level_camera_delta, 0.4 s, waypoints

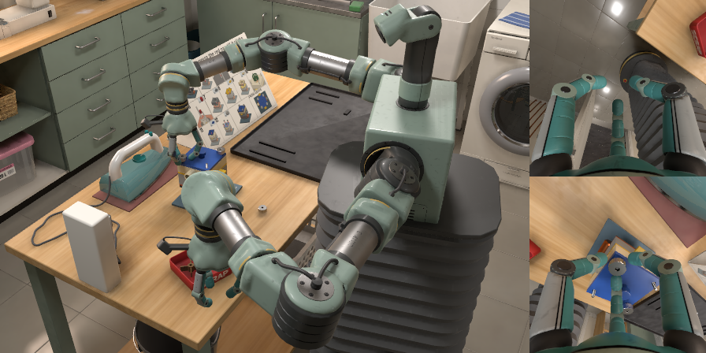R -239 903 1403, 0 100 0, 36 0 93, 34, tips 0 -25 146, 22 12 146, -22 10 146. L -99 835 810, 0 100 0, -49 0 87, 37, tips 0 27 146, 23 -13 146, -23 -13 146. Base. Camera 1060, 0 57 82, 100 0 0

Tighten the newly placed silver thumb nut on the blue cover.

R500501502501370500499t500502500i498500500m502502500 L500500501500500500500t500499500i500500500m500501500 B500500500
